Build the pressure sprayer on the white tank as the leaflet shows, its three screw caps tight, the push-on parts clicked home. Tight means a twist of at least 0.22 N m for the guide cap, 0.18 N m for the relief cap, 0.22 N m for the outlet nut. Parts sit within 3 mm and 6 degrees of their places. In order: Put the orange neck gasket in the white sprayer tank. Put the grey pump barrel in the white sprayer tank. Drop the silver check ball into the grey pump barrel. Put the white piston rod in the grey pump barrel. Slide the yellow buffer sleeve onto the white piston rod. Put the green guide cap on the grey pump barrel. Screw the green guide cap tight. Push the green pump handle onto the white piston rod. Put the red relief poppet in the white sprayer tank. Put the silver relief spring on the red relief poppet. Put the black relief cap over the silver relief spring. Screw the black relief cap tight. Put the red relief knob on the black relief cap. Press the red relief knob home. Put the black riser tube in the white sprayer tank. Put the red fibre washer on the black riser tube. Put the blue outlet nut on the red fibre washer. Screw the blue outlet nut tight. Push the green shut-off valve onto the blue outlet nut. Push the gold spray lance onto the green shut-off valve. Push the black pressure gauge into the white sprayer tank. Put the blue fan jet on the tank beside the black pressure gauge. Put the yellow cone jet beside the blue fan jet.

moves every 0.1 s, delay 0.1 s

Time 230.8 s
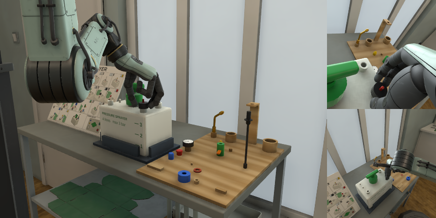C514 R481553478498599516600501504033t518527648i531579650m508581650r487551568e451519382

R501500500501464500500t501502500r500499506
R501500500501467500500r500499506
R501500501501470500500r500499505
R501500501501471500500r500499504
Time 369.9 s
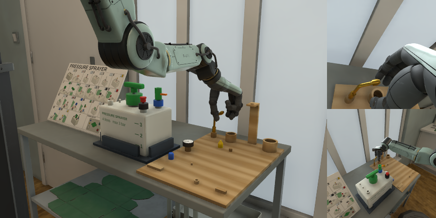C514 R552574507502599512592494538036t519528648i531584650m508583650r487549579e478507413

hold
hold
R495507506500499500500
R491515512500498500500
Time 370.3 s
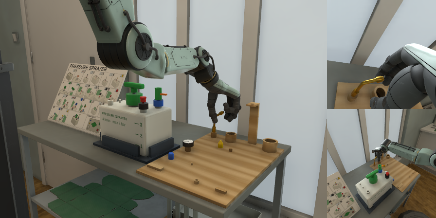C514 R551575507502599512593494537036t519528648i531584650m508583650r487549579e477507413

R490519515
R489519515
R491515512
R494510507
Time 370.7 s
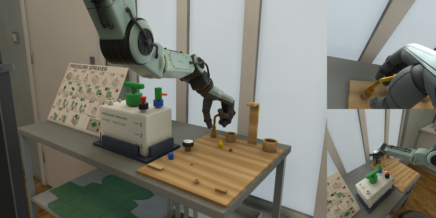C514 R547582513501599512592494539036t519528648i531584650m508583650r487549579e478505419

R497504503
hold
hold
R500500500t500503500i500498500m500497500
Rt500505500i500496500m500496500
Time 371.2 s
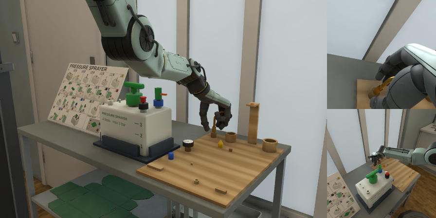C514 R545585515502599512592494539036t519528648i531584650m508583650r487549579e478503421

R500500500m500496500
Rt500504500i500496500m500496500
Rt500503500i500496500m500496500
Rt500503500i500496500m500496500
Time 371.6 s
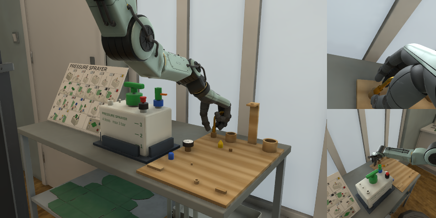C514 R545585515502599512592494539027t519533648i531579650m508579650r487549579e478503421

Rt500503500i500496500m500496500
Rt500503500i500496500m500496500
Rt500503500i500496500m500496500
Rt500503500i500496500m500495500
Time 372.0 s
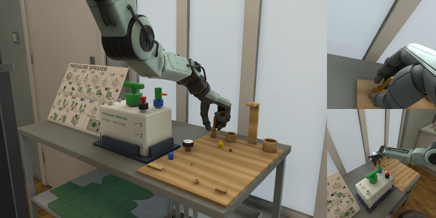C514 R545585515502599512592494539018t519537648i531574650m508574650r487549579e478503421

Rt500503500i500496500m500495500
Rt500503500i500496500m500495500
Rt500503500i500496500m500495500
Rt500504500i500496500m500495500
